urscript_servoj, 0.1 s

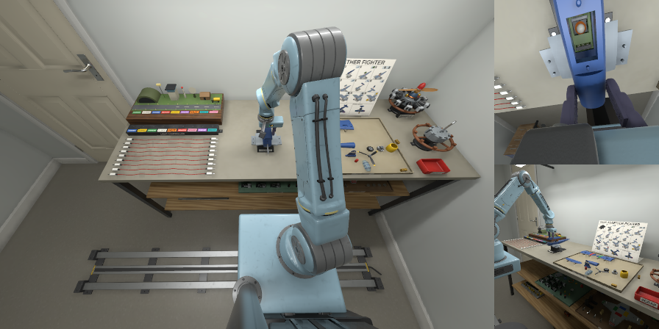R joints -15 37 -4 106 -7 43 -4, 553 100 134, 0 0 -100, 1 -100 0, 39. Torso joints 549. Base. Camera 9 184 722, 53 0 -85, -1 -100 0
servoj([-0.2569, 0.6494, -0.0768, 1.8434, -0.1205, 0.7538, -0.0673])
rq_move(116)
set_torso([0.549])
set_base([0.000, 0.000, 0.0000])

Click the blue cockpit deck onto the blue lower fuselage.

servoj([-0.2559, 0.6539, -0.0761, 1.8423, -0.1195, 0.7498, -0.0675])
rq_move(252)
